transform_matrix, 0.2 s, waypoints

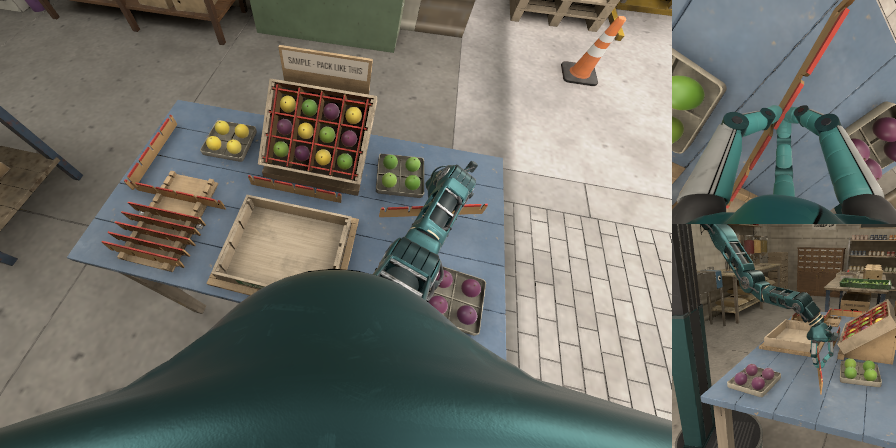R 557 -320 92, 1 -22 -97, -100 -2 0, 0, tips 0 -11 153, 6 3 151, -6 3 151. Base. Camera 95 -1 868, 47 -1 -88, -1 -100 0
matrix: 0.020 -1.000 0.007 0.557 -0.975 -0.022 -0.223 -0.320 0.223 -0.003 -0.975 0.092; gripper: 0.000; thumb: 0.000 -0.011 0.153; index: 0.006 0.003 0.151; middle: -0.006 0.003 0.151
base: 0.000 0.000 0.000

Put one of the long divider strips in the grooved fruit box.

matrix: -0.014 -1.000 0.000 0.536 -0.975 0.013 -0.223 -0.321 0.223 -0.003 -0.975 0.137; gripper: 0.019; thumb: 0.000 0.013 0.138; index: -0.017 -0.012 0.132; middle: 0.017 -0.011 0.132
